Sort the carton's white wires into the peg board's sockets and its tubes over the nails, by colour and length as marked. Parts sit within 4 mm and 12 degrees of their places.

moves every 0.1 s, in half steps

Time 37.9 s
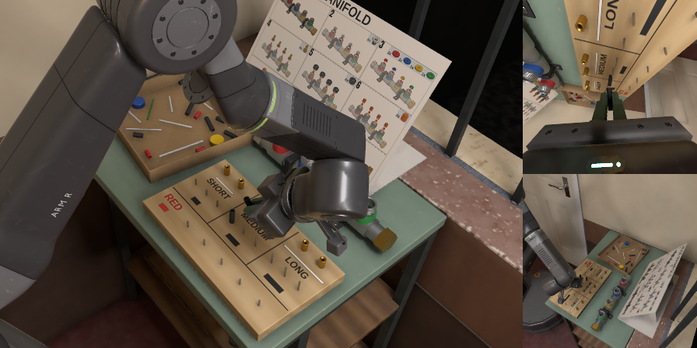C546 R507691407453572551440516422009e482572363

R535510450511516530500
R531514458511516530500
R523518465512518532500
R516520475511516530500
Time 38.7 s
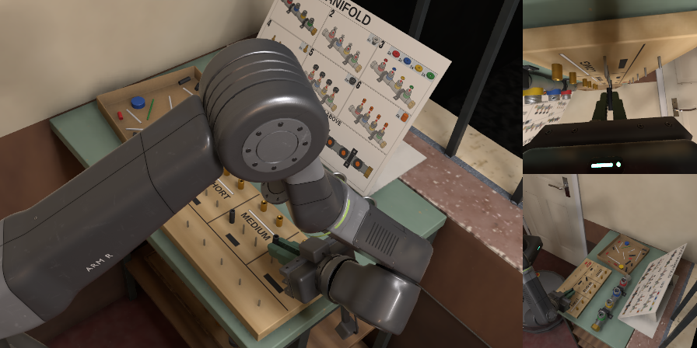C546 R516698396443544570422500437009e503590351

hold
hold
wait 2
R496500500
R494500500
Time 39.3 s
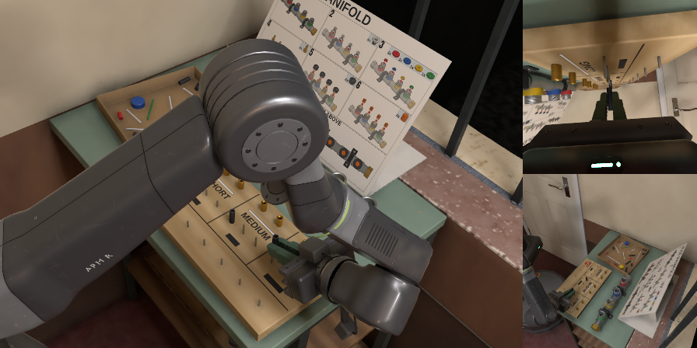C546 R516698396443544570422500437009e503590351

hold
hold
R498500501
R500502500
R500508500
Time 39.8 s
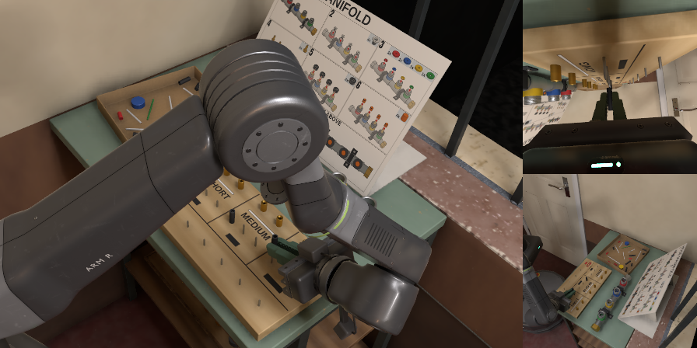C546 R515699396443544570422500437009e503590352

R498516501
R498522501
R497524499
R497520499
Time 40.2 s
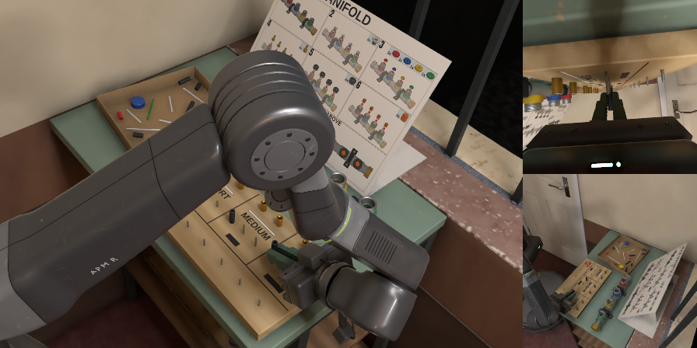C546 R516703396443544570422500437009e505594352

R497516499500500500510
hold
hold
hold
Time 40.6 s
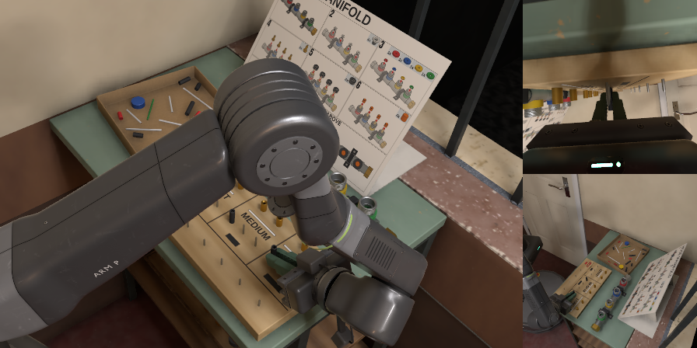C546 R516706396443543570422500437017e506596353

hold
hold
R499496498
R506484489
R514466482499500498500
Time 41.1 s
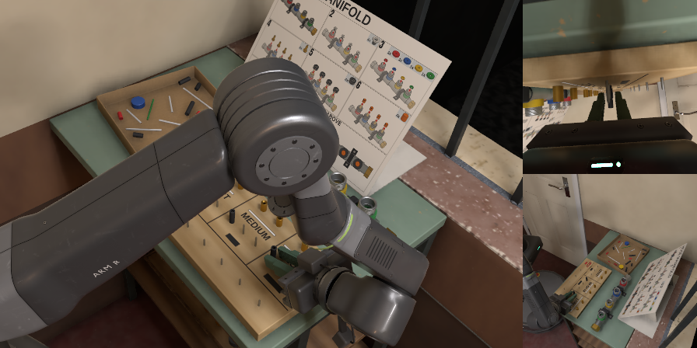C546 R516704395443544570422500437019e506595352

R519444482494500496500
R520432490486502492500
R512436508478504487500
R501446525472504483500
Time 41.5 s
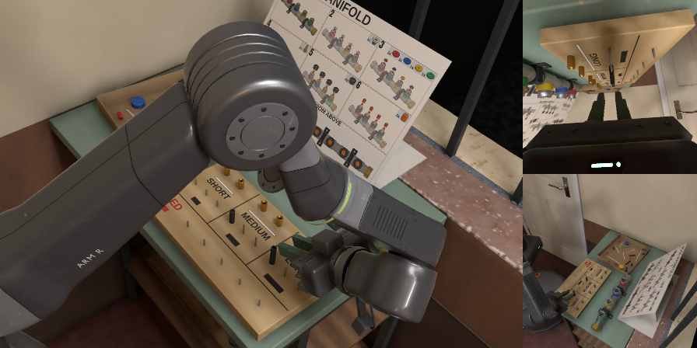C546 R521692393447554566421498439019e497583351

R490456542469506482500
R485462555467506481500
R479468568467504481500
R472474579469504480500
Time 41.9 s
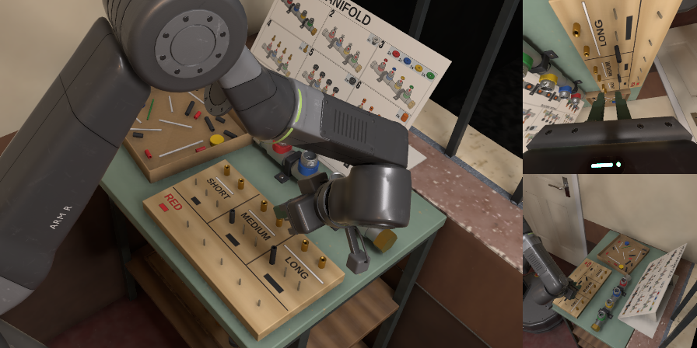C546 R518683406459575552418495443019e481569359

R467482587469506482500
R464486591469506482500
R463492593471504481500
R461496594474504482500
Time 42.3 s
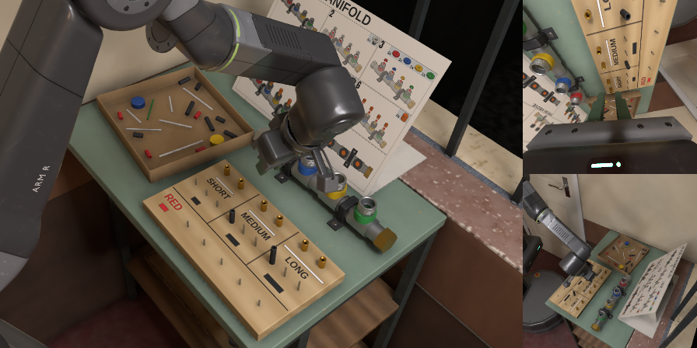C546 R511680426472590533415494447019e466565372

R460502592475506484500
R459506590475506484500
R459510590473504485500
R459514590473504485500
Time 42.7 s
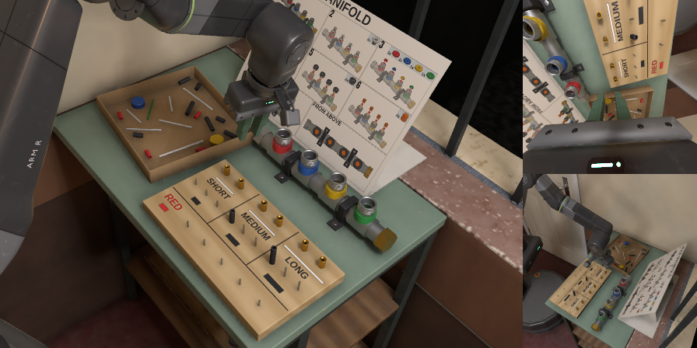C546 R502682446484598515413493451019e456569387

R461520588474506482500
R460524586474506482500
R462528585472504483500
R463534583472504483500
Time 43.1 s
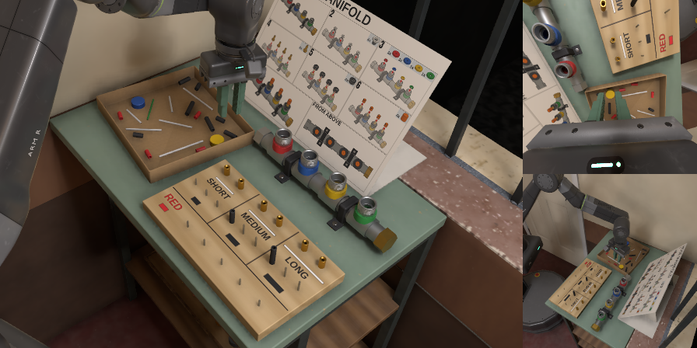C546 R494687466498600493410495456019e449581405

R465542576469506482500
R468548568469506482500
R474554555469504482500
R481556541471504481500
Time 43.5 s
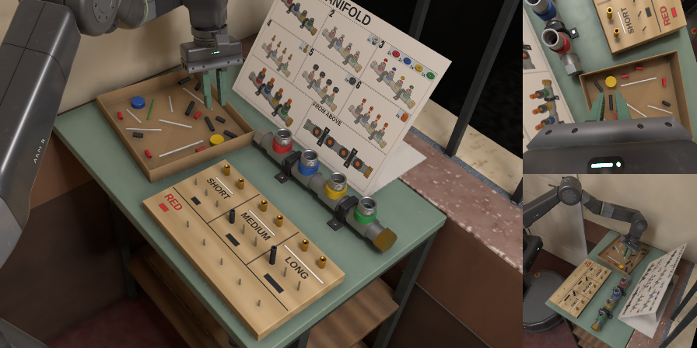C546 R487698482511595470408498460019e442606423

R488552524480504486500
R493544509489502494500
R498524501
R501508497
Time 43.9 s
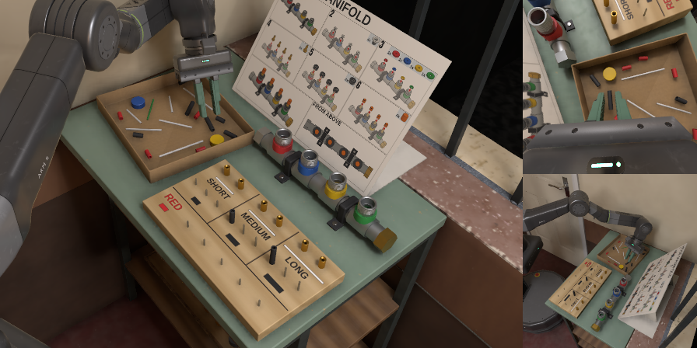C546 R485707486516590459407500462019e440624430

hold
R501498497500500500500
hold
hold
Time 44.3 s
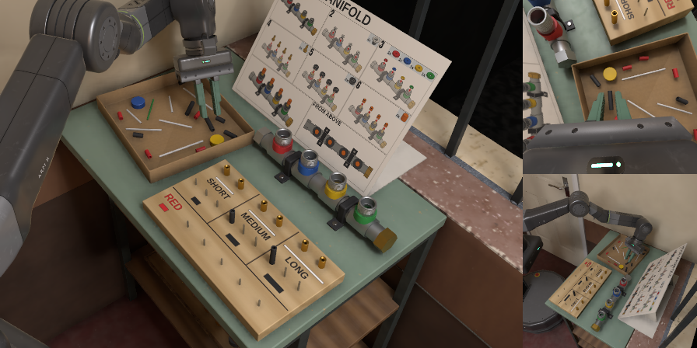C546 R485707486516590459407500462019e440624430

hold
hold
R501498497
R503498497
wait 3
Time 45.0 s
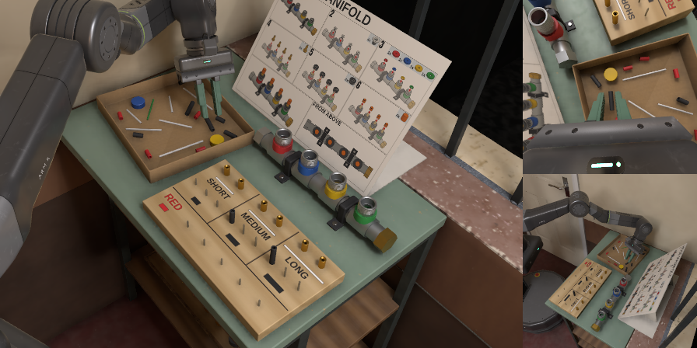C546 R485707486516590459407500462019e440624430

R499514496
R498528494
R499530496
R499524498
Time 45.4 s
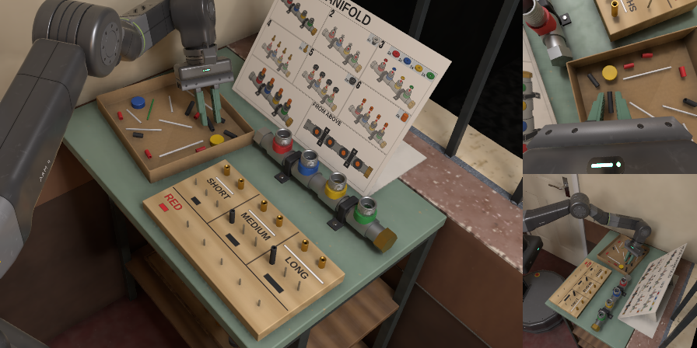C546 R485713485516590459407500462019e440626430

R499514498
R499506498
R501502497
hold
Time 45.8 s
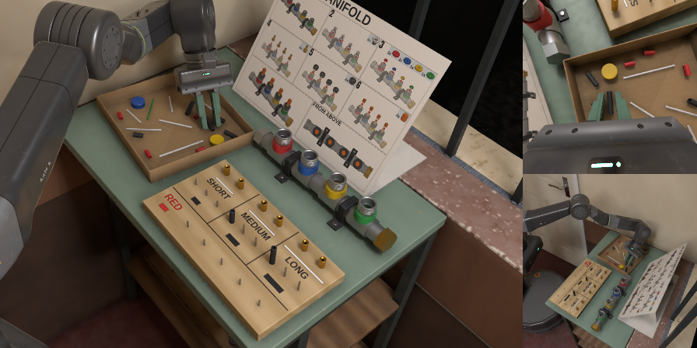C546 R485715485516590459407500462019e440628431

R501498497500500500481
hold
hold
hold
hold
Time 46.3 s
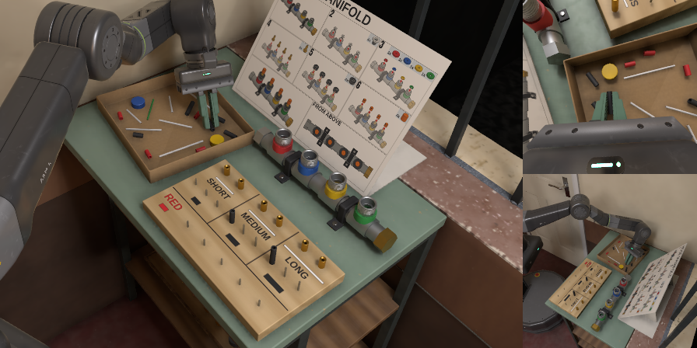C546 R485715485516590459407500462009e440628431

hold
R499496496
R500480496
R503464492503500501500
R506452483513498506500
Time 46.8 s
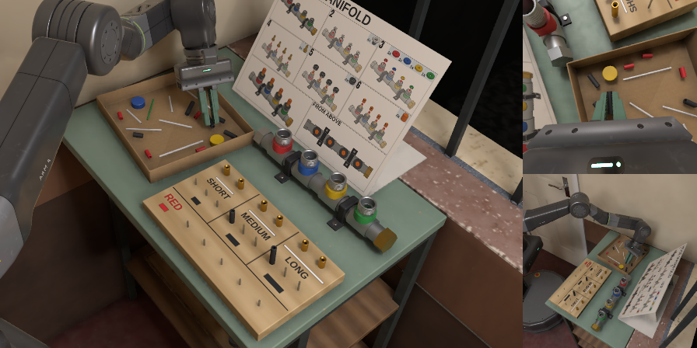C546 R485711485516590460407500462009e440624430

R510448470522496513500
R515446456528494517500
R521450443531494518500
R524452433531496518500
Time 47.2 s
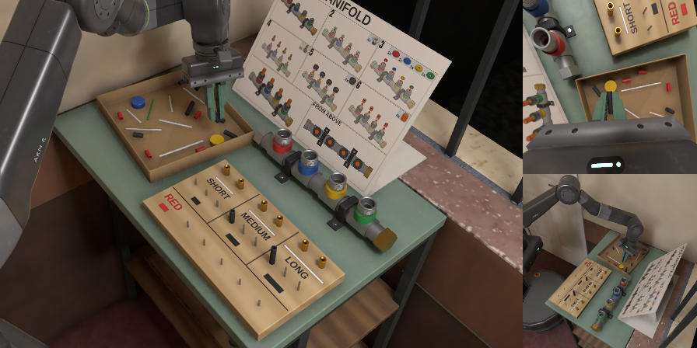C546 R489700476507598479409497458009e445597418

R527458425529496519500
R529464418528496517500
R532468415528496517500
R531472413528494517500
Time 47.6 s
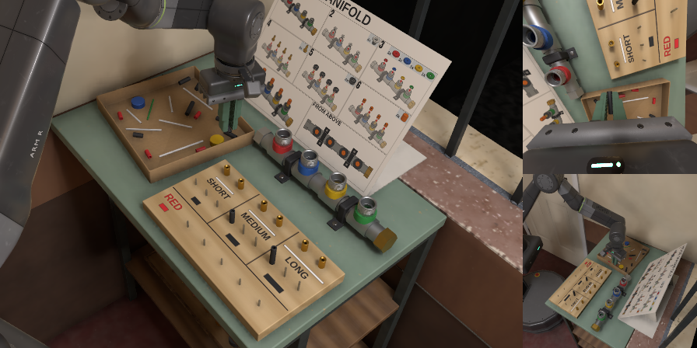C546 R495692458494600502411495454009e452577400

R533478413525494516500
R533482413525496514500
R532486411525496516500
R532488411525496516500
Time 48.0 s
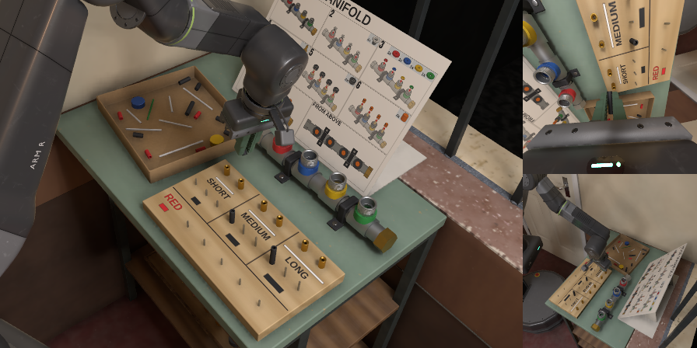C546 R503688439481596521414494450009e460568384

R532492411525496516500
R530496409525494516500
R530498409525494516500
R532502411527496515500
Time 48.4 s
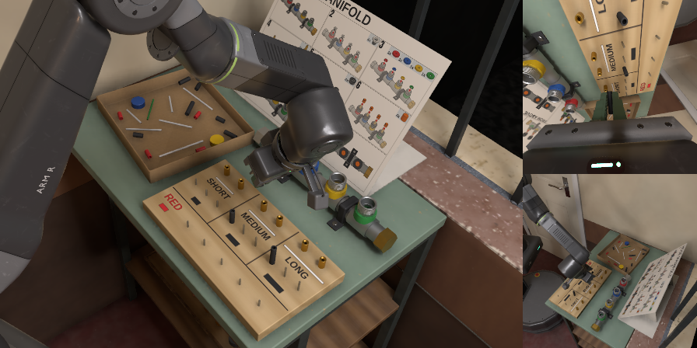C546 R510687419469587539416494446009e471566370

R531508413528496517500
R528512417529494519500
R526514422531494518500
R523520431530494516500
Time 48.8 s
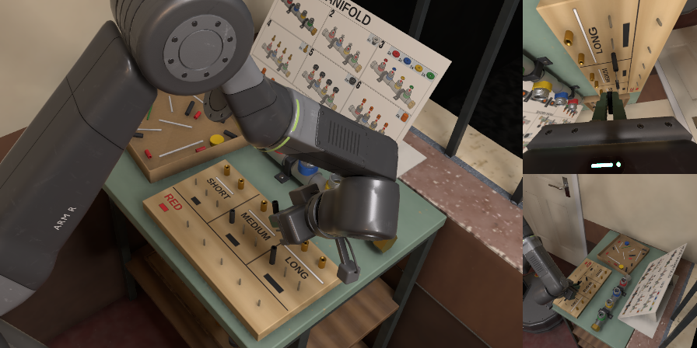C546 R516689403458573554418495442009e486573357

R518524442530494516500
R513528455531494518500
R509530467528496517500
R505528479520496514500
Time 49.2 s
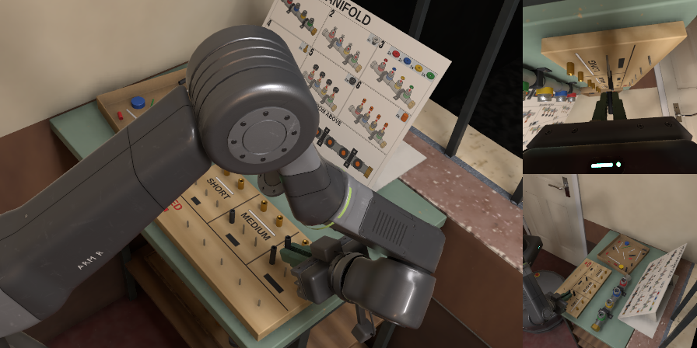C546 R521696390446550568421499438009e501587349

R500522489514498508500
R497512497508498503500
R497504499
R498500501500500500500
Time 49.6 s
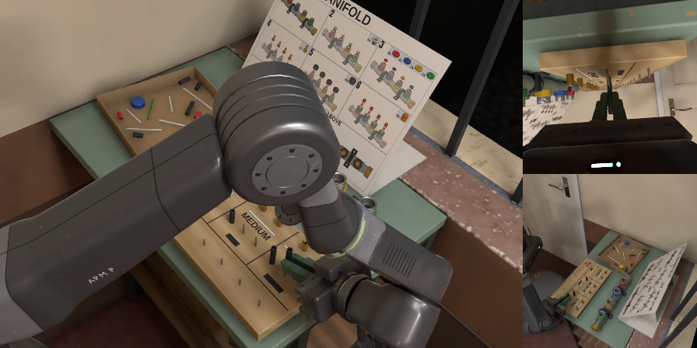C546 R521699389443543570423500437009e506593347

hold
R497498499
hold
R496498500
hold
R496498500
hold
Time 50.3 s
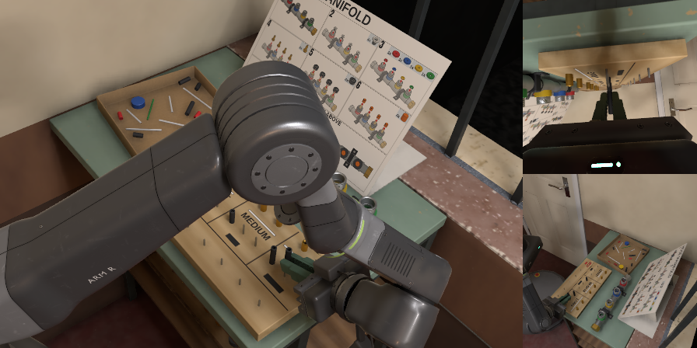C546 R521699389443544570422500437009e506593347

hold
R498502501
R498506501
R498512501
R498516501
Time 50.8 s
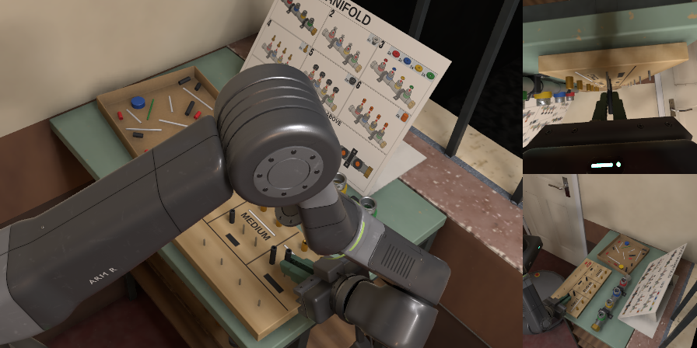C546 R521701389443543570422500437009e506594348

R498522501
R499524498
R497522499
R497516499500500500510
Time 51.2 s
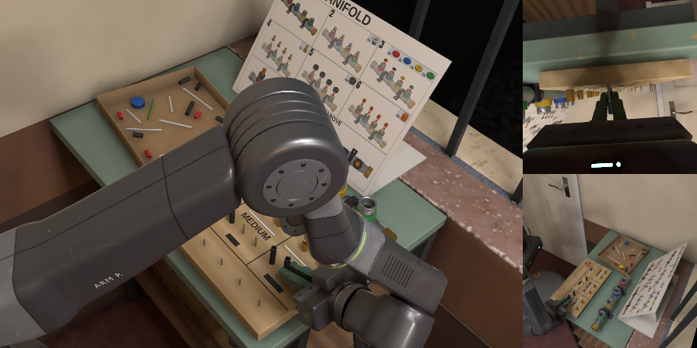C546 R521706389443543570422500437009e509598348

hold
R497502499
hold
R499496498
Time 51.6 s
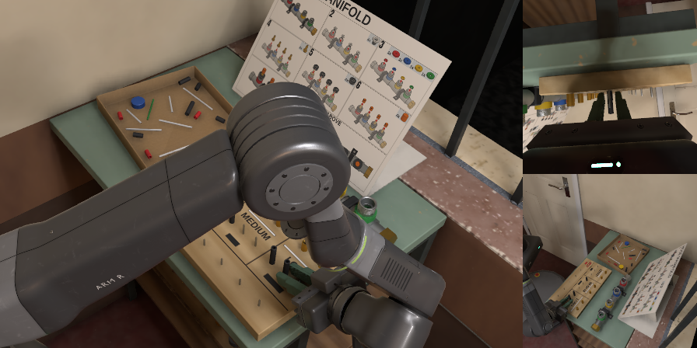C546 R521708389443543570422500437019e509599348

R507482491
R514464482499500498500
R520444484495500493500
R521432492489498489500
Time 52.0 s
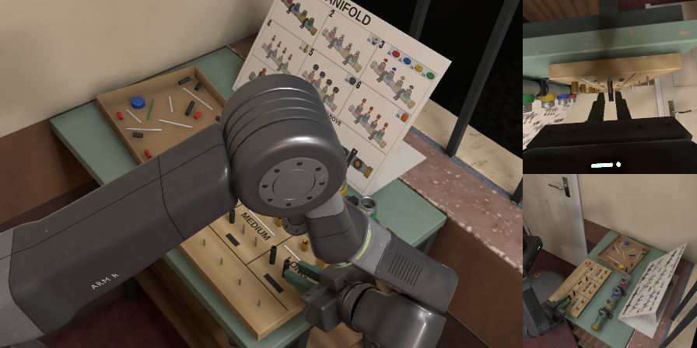C546 R524700386444546569422500437019e506594346

R511436511482496481500
R502448529477496474500
R492456546477494472500
R488462558477494472497
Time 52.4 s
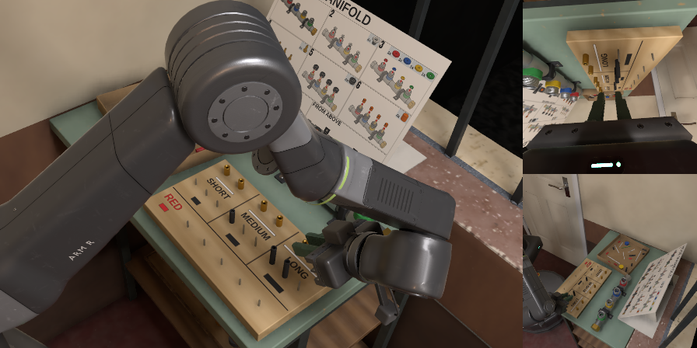C546 R526690391450562560424503435019e494578351

R482468571474494471500
R475472580474496471500
R469478587477496472500
R466482590477496474500
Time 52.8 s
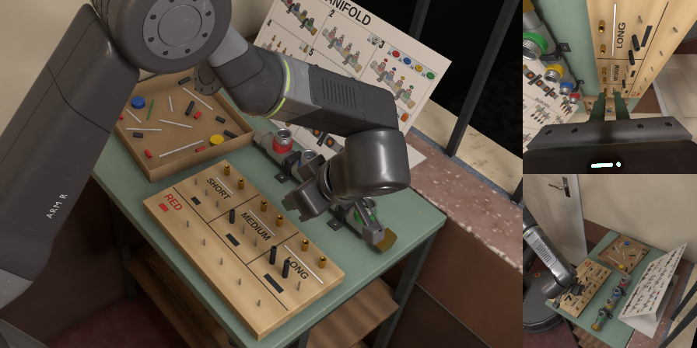C546 R521683410465583543429506430016e477568363

R465488595477496474500
R465492595477496474500
R463496593480496476500
R463498593481496477500
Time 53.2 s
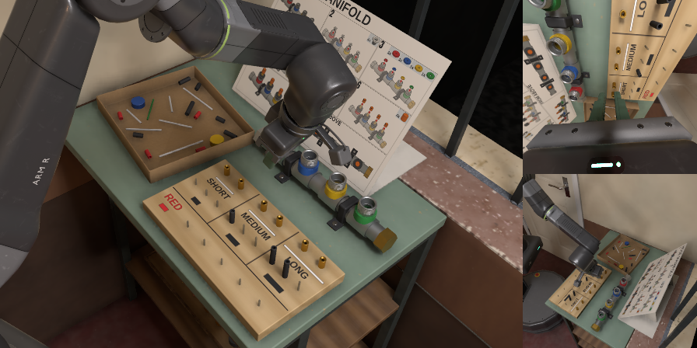C546 R513681431481595526432507427016e464566376

R463504593481496477500
R463508593480496476500
R462510591480496476500
R462514591481494477500
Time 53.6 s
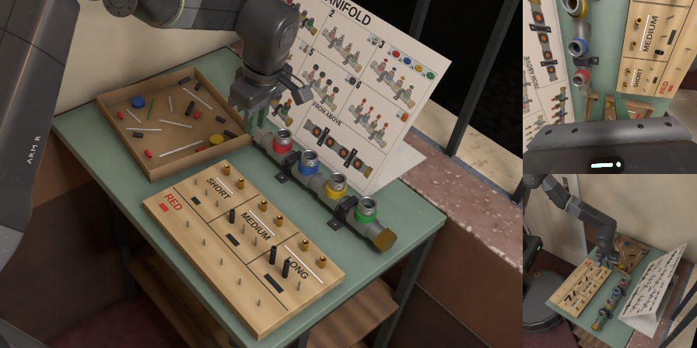C546 R506683449495599512436506424016e454571391

R461518590480494476500
R463522587480496476500
R463528587477496474500
R466534584477496472500
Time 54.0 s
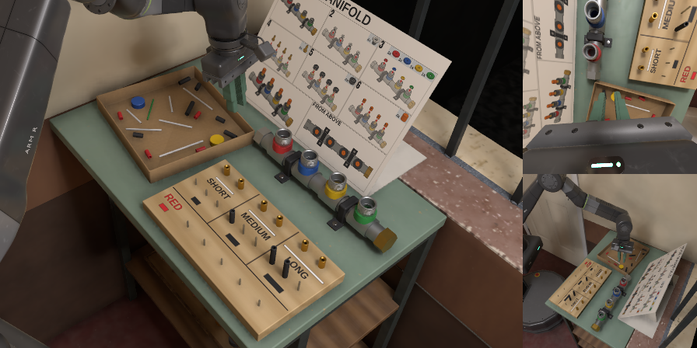C546 R497688472516598494440505420016e445583408

R467540577477494472500
R471544565477494472500
R475548552477494472500
R481550541479494474500
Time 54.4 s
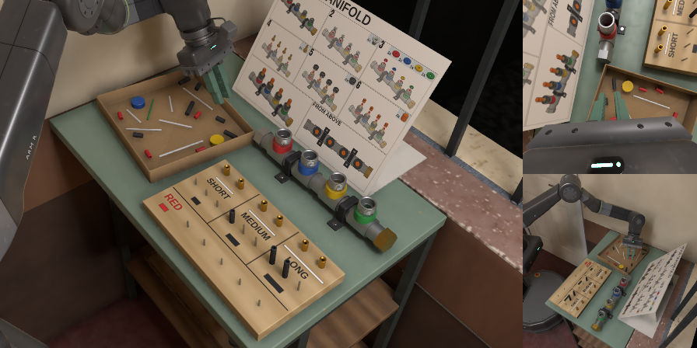C546 R490698487537590477444501417016e437606424

R490550525484496480500
R495544510492498490500
R499524503499500496500
R500506500499500498500
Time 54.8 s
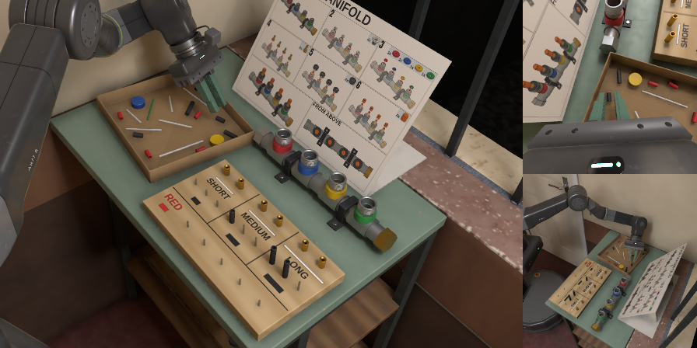C546 R489707491545584471446500416016e434620430

hold
hold
hold
hold
R503498497
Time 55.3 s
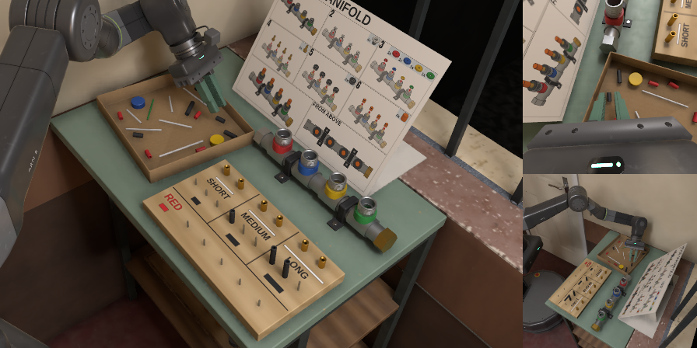C546 R489707492546584470446500416016e433620430

hold
R503498497
hold
hold
hold
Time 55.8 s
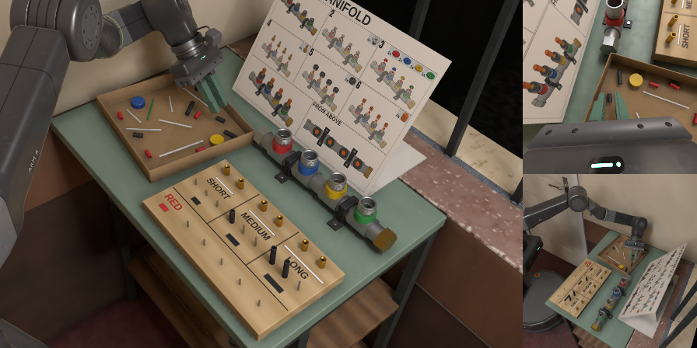C546 R489707491546584470446500416016e434620430

R501512497
R504526499503502501500
R504530499
R501524497500500500500
